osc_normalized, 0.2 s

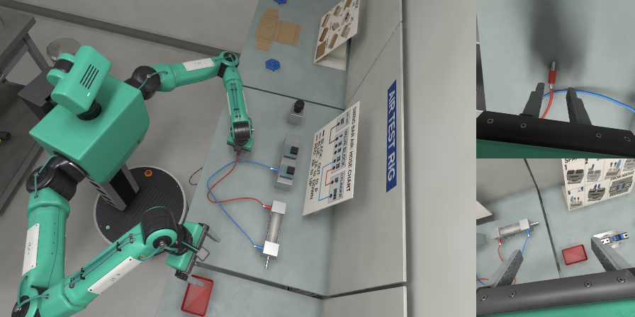R 640 -227 1323, 53 7 -85, 13 -99 0, 110. L 486 328 924, -1 15 -99, 99 15 1, 36. Base. Camera 720 -339 2177, -16 44 -89, 88 46 7

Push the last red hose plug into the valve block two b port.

[0.000, 0.000, 0.000, 0.000, 0.000, 0.000, -1.00, -0.038, 0.056, -0.029, -0.005, -0.006, 0.064, 0.35, 0.000, 0.000, 0.000]
